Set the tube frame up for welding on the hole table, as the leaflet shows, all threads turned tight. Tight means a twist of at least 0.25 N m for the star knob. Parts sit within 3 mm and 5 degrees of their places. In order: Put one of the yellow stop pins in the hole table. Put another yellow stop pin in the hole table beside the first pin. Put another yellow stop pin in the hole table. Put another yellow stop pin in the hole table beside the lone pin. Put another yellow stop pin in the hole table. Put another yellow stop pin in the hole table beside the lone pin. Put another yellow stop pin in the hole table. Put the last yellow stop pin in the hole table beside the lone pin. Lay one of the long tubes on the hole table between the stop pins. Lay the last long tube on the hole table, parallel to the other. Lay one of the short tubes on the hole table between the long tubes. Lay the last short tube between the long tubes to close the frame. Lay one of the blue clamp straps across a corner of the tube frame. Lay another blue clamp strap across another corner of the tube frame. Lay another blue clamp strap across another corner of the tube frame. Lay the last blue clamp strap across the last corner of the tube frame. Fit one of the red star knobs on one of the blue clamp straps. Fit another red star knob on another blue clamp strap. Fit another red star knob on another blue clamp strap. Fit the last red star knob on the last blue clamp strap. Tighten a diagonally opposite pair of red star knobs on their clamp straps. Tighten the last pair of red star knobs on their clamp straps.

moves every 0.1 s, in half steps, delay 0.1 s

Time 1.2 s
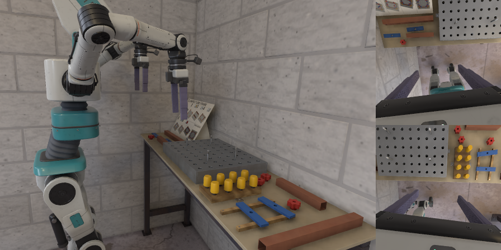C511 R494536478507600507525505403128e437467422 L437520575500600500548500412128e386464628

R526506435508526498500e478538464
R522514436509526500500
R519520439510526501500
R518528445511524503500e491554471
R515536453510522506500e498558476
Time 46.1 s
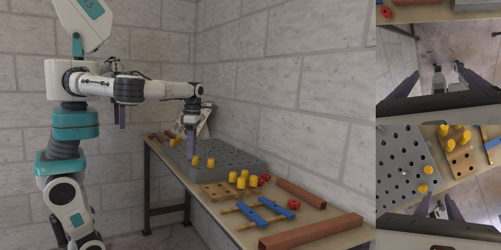C511 R506579483500600500480500402043e458510425 L407570577500600500548500412128e380483644

B500500493
B500500480
R499500498 B500500466
L502500499 B500500454
R501500497 B500500443
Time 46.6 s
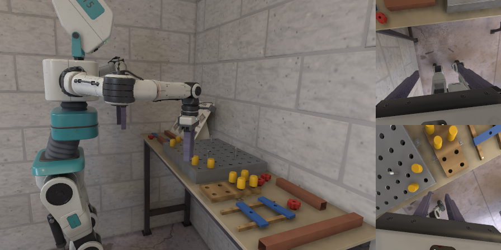C511 R503579472500600500472500404043e452510420 L411570573500600500541500409128e387483643

R499500498 B500500435
B500500431
R499502498 L499500498 B500500429
B500500430
R500500500 B500500433
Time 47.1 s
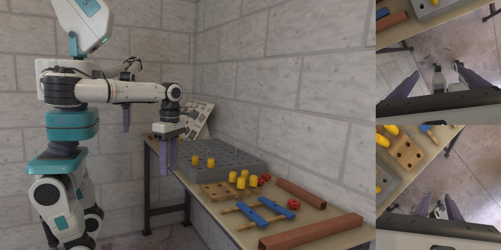C511 R487579440500600500451500413043e423510399 L421570560500600500519500402128e416483632

B500500440
B500500449
B500500461
R501500502 B500500474
B500500487
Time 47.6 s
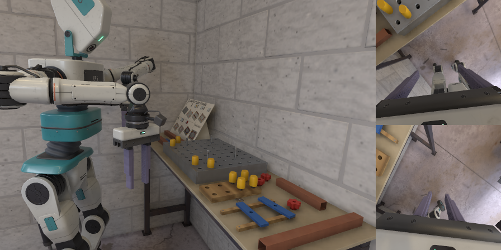C511 R465579413500600500433500426043e395510389 L428570545500600500496500400128e439483617

R504500503 L501500502 B504500497
B514500501
B526500501
L504502500501500502500 B537500501
B547500501
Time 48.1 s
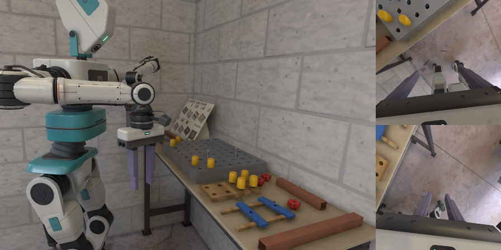C511 R470579412500600500432500427043e399510388 L434570544500600500495500400128e446483615

B554500501
B559500501
B562500501
R500500500 B563500501
B561500501
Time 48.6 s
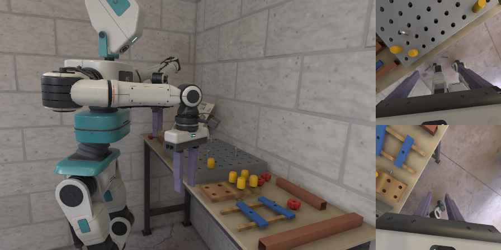C511 R501579411500600500432500427043e430510386 L464570543500600500496500400128e477483614

B556500501
B549500501
B540500501
B530500500
B519500500
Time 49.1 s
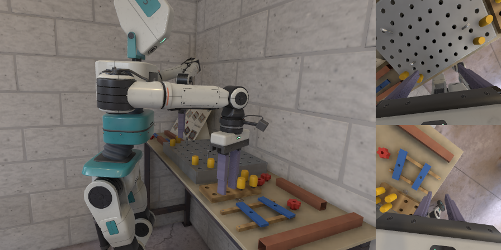C511 R533579410500600500432500426043e460510385 L496570542499600500496500400128e506483613

B507500501
B500500507
B499500518
B500500532
R504500503500498500500 B500500544
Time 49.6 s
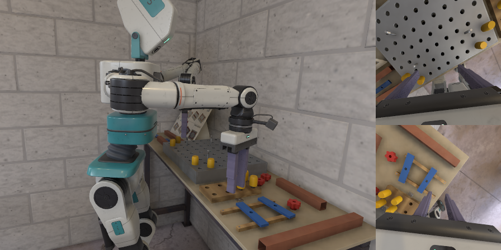C511 R540579414500600500435500424043e468510386 L498570544500600500500500400128e508483615

R502500504 L499500503 B501500554
B501500562
B500500568
B500500572
B500500573
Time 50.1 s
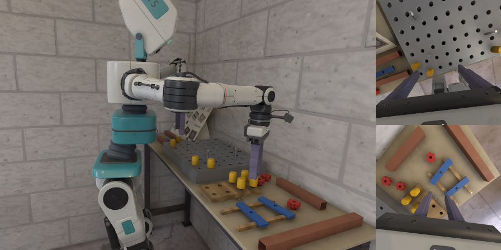C511 R561579442500600500455500411043e496510397 L490570559500600500523500403128e486483630

R501500502 B500500572
B500500568
B500500562
R499500498 B500500553
B500500543
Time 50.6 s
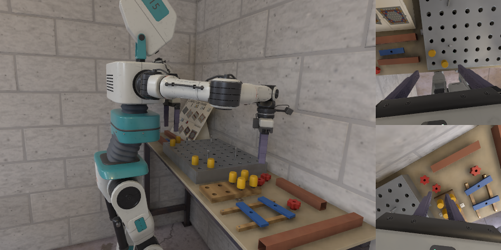C511 R577579480500600500480500402043e527510420 L478570574500600500548500412128e454483640

B500500532
R501500497 B500500520
L502500499
R501500497
hold
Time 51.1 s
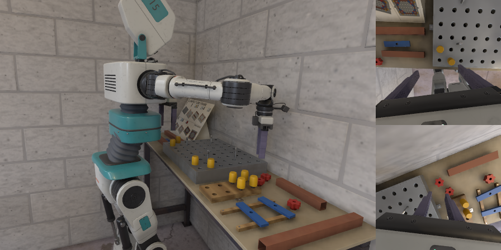C511 R580579492500600500489500401043e537510430 L473570577500600500555500416128e441483642

hold
L500500500
hold
R499500498
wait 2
R496500497 L498500505
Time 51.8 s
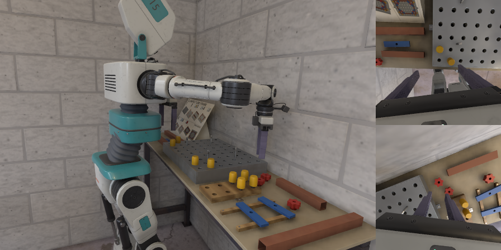C511 R580579491500600500489500401043e536510430 L473570577500600500555500416128e441483642

R478504485 L494500526
R453510469 L487500551
R432514455 L478500576
R419518444 L474500594
R413518441 L473498601
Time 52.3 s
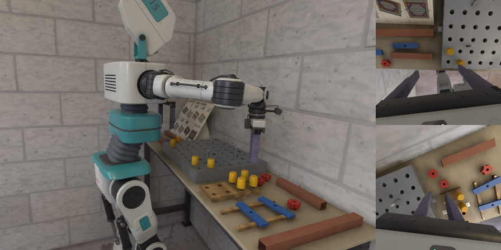C511 R568582483501600500489500401043e530510422 L470570590500600499555500416128e429486648

R416518443 L474498603e386524517
R434514454 L475498600
R453510469 L475500596
R475506484 L481500579
L488500557
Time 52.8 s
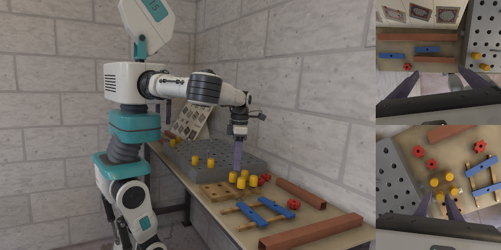C511 R550585471501600500489500401043e511507408 L462570617500600499555499416128e398495652

L494500531
R500500500
hold
hold
L500500500
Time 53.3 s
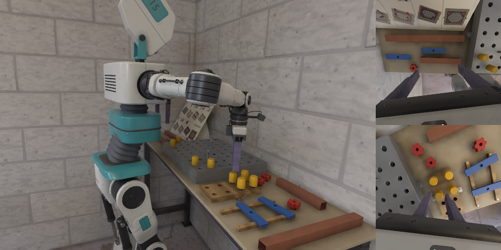C511 R550586471500600500489500401043e511507407 L461570623500600500555500416128e392497652

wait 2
R494514497
R487528493
R491534496
R497536499
R500534500
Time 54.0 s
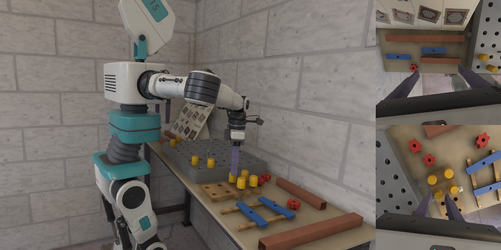C511 R548591470500600500489500401043e510507407 L461570623500600500555500416128e392497652

R500528500
R500516500
hold
R500500500
R500500500500500500460
R500500500500500500460
R500500500500500500460
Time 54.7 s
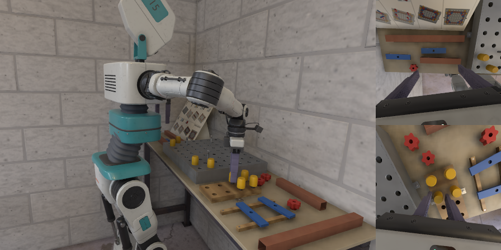C511 R548597470500600500489500401043e512507408 L461570623500600500555500416128e392497652

hold
R500500500500500500469
hold
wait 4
R500474500
R500444500
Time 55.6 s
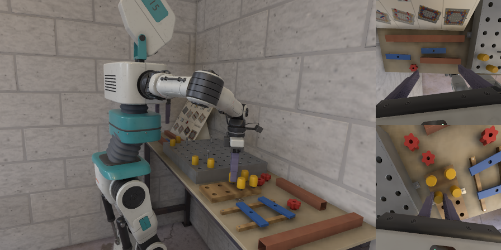C511 R548597470500600500488500401029e512507408 L461570623500600500555500416128e392497652

R498418501
R498404508
R498406529
R496420555
R493448579
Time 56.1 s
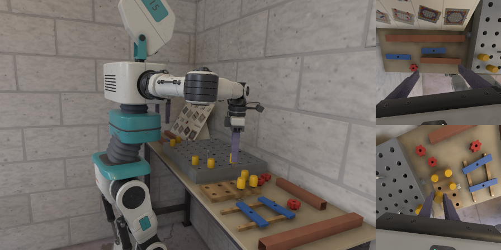C511 R548577471500600500488500401029e510506407 L461570623500600500555500416128e392497652

R491476596
R491492605e588502573 Le500502500
R491498605
R491498605
R489500604
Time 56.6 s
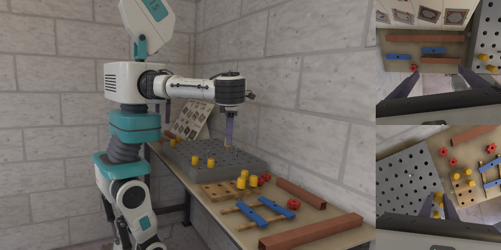C511 R545568499500600499488499401029e533508425 L461570623499600500555500416128e392497652

R490500606
R490498606
R489498604
R490498603e530494604
R491500605e522492602
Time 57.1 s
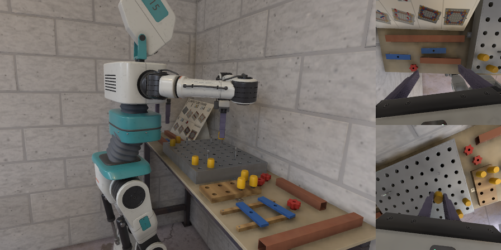C511 R542568528500600499488499401029e548509454 L461570623500600500555500416128e392497652

R491498605
R491498605
R491498605
R491498605
R491498605
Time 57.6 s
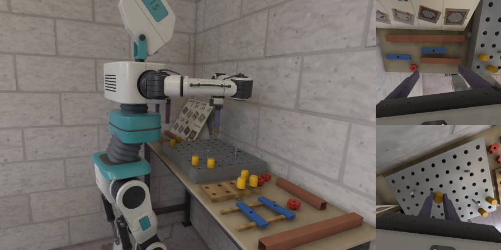C511 R539568557500600499488499401029e551508484 L461570623500600500555500416128e392497652

R491498605
R491498605
R493502604
R493510600
R494534585
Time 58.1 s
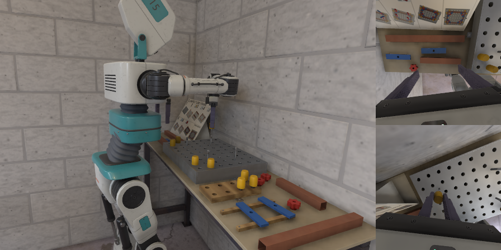C511 R536568587499600499488499401029e542507513 L461570623500600500555500416128e393497652

R496558568
R501560538
R503550514
R504528503
hold
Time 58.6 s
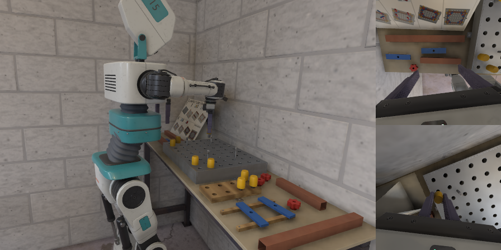C511 R535581602500600500488500401029e532513527 L461570623500600500555500416128e392497652

hold
hold
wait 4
R500502500
R500504500
R498508501
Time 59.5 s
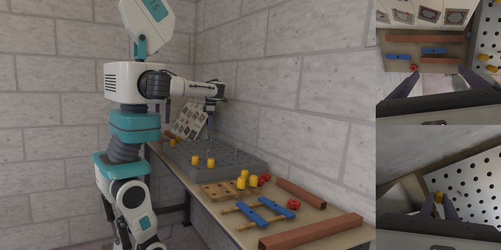C511 R535583602500600500488500401029e532513527 L461570623500600500555500416128e392497652

R498508501
R499508498
R499510498
R500510500
R500510500
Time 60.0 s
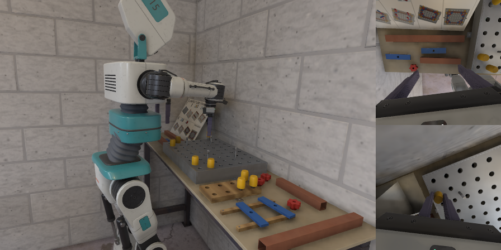C511 R535585602500600500489500401029e532515527 L461570623500600500555500416128e392497652

R500508500
R500508500
R500508500
R500508500
R500508500
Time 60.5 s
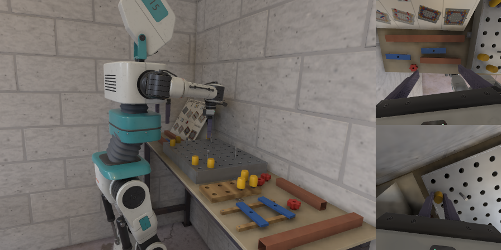C511 R535588602500600500488500401029e531516527 L461570623500600500555500416128e392497652

R500510500
R500510500
R502506499
hold
hold
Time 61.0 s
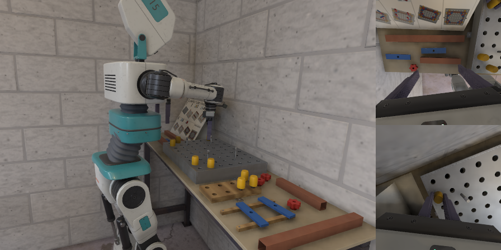C511 R535590602500600500489500401029e531517527 L461570623500600500555500416128e392497652

R500504500500500500514
hold
hold
hold
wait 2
R500486500
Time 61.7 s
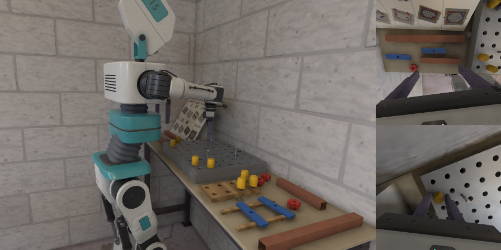C511 R535591602500600500489500401043e531518527 L461570623500600500555500416128e392497652

R500462500
R502438492
R505420479
R511434453
R515468423
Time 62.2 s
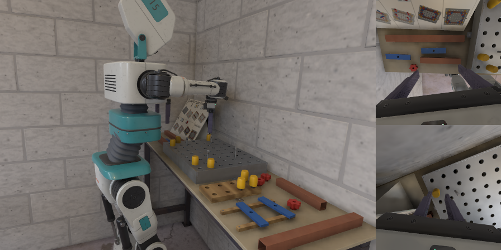C511 R536576599500600500489501401043e534511525 L461570623500600500555500416128e392497652

R520492403
R523500396
R521504397
R519504398
R520502395
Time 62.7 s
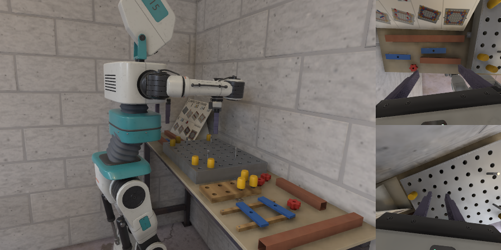C511 R541574575501600501489501401043e548510499 L461570623500600500555500416128e392497652

R520502395
R521502397
R521502397
R521502397
R521502397
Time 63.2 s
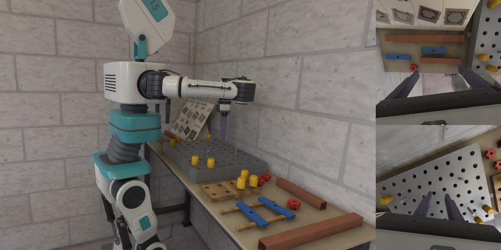C511 R547574546501600501489501401043e551510471 L461570623500600500555500416128e392497652

R522502399
R520502400
R519500398
R522500399
R522500399498500501500
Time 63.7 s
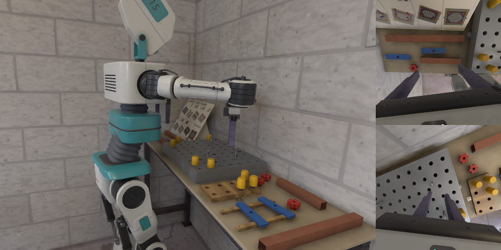C511 R554574515500600501489501401043e544511443 L461570623500600500555500416128e392497652

R520500400
R520502400
R522504399
R521516404
R517536418
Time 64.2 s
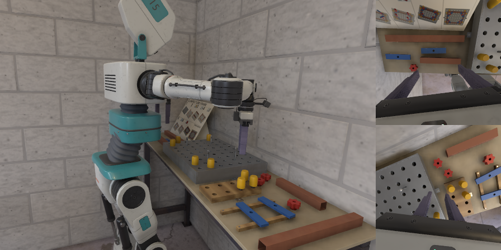C511 R560575487500600501489501401043e528509420 L461570623500600500555500416128e392497652

R512550443
R507552471
R501538490
hold
R500502500
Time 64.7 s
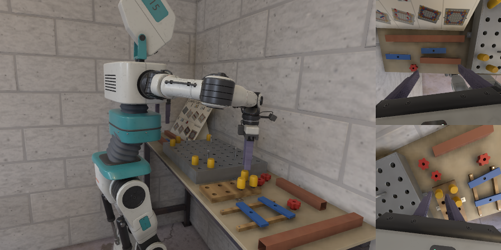C511 R562586476500600500489500401043e521509414 L461570623500600500555500416128e392497652

hold
hold
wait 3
R496522500
R492542498
R495546496
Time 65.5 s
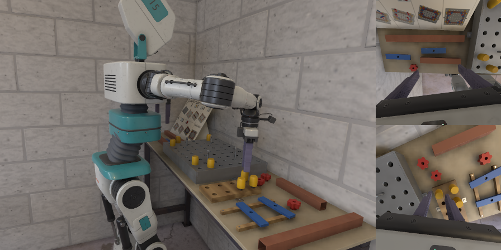C511 R561588476500600500489500401043e521509414 L461570623500600500555500416128e392497652

R499542498
R500526500
hold
hold
R498500501500500500460
R500500500500500500460
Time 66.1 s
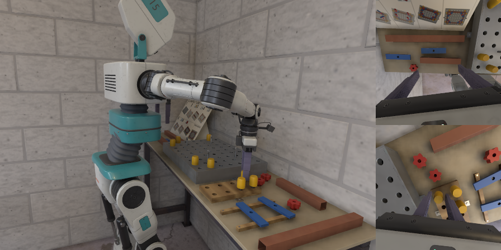C511 R561597476500600500489500401043e522510415 L461570623500600500555500416128e392497652

R500500500500500500460
hold
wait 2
R500500500500500500460
R500500500500500500490
R500500500500500500490
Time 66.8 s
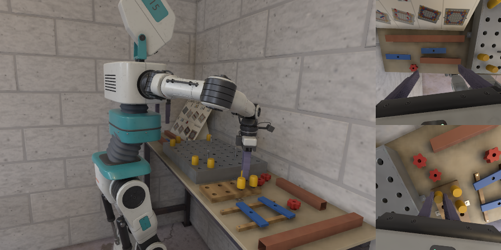C511 R561597476500600500489500401029e522510415 L461570623500600500555500416128e392497652

R500500500500500500490
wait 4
R500474500
R500444500
R501418502
R499404507
R498406529
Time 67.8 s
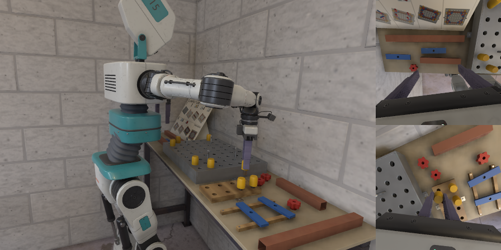C511 R561583476500600500488500401029e520509413 L461570623500600500555500416128e392497652

R496420555
R496448580e556498549 Le502500499
R494476597e564498563
R493490604e566500571
R491498605e561500578
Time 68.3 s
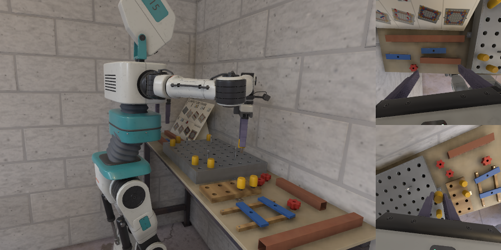C511 R559568495500600499488499401029e531508424 L461570623500600500555500416128e392497652

R491498605e554502582
R491498605e549500585
R491500605e543498591
R491500605
R491498605
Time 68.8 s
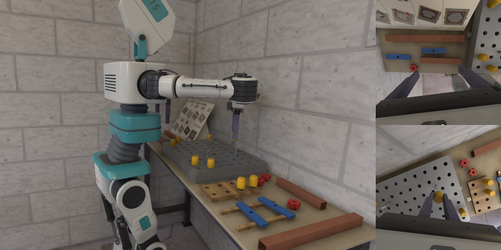C511 R557568522499600499488499401029e546508449 L461570623500600500555500416128e392497652

R493498604
R493498604
R493498604
R491498605
R491498605
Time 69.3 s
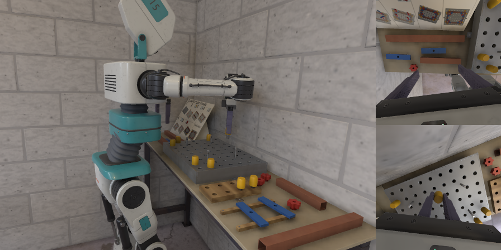C511 R555568551499600499488499401029e551508477 L461570623500600500555500416128e392497652

R493498604
R493498604
R493502604
R494510601
R496534584
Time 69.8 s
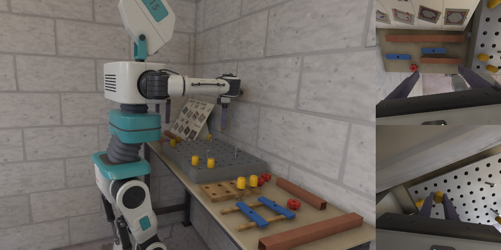C511 R552569583499600499488499401029e545507507 L461570623500600500555500416128e392497652

R497558565
R500560537504500498500
R502550512
R503528501
R502508499
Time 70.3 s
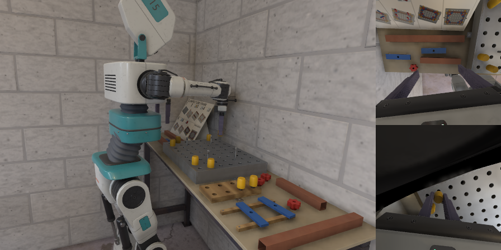C511 R551582596500600500488500401029e536513522 L461570623500600500555500416128e392497652

hold
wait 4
R500500500
R501502497
R501504497
R500506500
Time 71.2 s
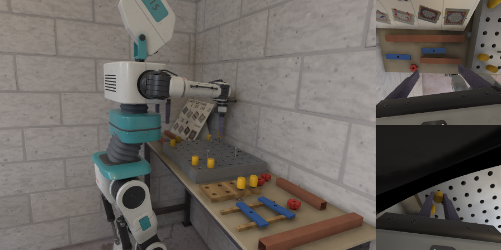C511 R551583595500600500488500401029e536514522 L461570623500600500555500416128e392497652

R500508500
R500510500
R500510500
R500508500
R500510500
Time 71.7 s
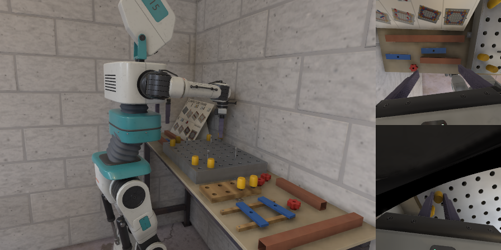C511 R551585595500600500488500401029e536515522 L461570623500600500555500416128e392497652

R500510500
R500508500
R500508500
R500508500
R500508500
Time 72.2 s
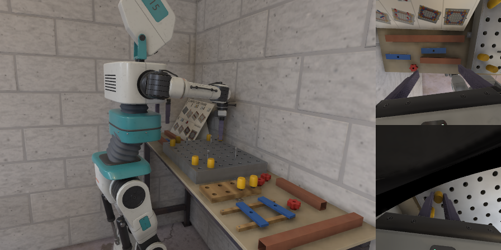C511 R551588595500600500488500401029e536516522 L461570623500600500555500416128e392497652

R500510500
R500510500
R500506500
hold
hold
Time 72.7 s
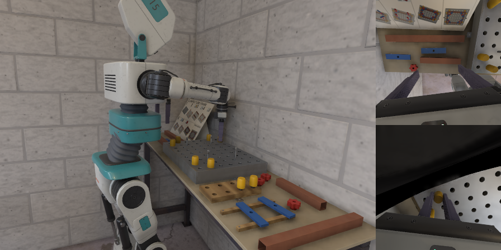C511 R551591595500600500488500401029e535517522 L461570623500600500555500416128e392497652

R500498500
hold
hold
hold
R500500500500500500514
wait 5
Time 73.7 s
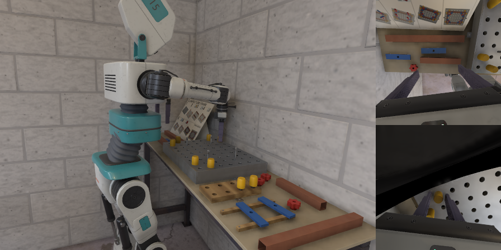C511 R551591595500600500488500401043e535517522 L461570623500600500555500416128e392497652

R500492500
R500468500
R501444493
R502426478
R506432453
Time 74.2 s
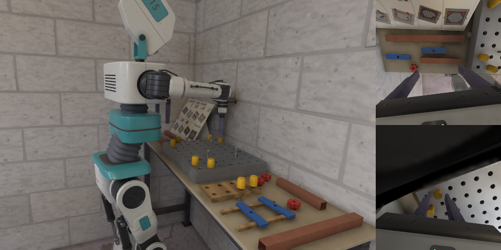C511 R551582594500600500488500401043e536514521 L461570623500600500555500416128e392497652

R511462424
R512490402
R512500393
R511502391
R512502393
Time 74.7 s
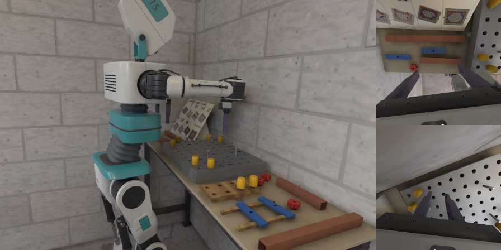C511 R554574570501600501488501401043e548510498 L461570623500600500555500416128e392497652

R512502393
R512502393
R512502393
R512502393
R512502393
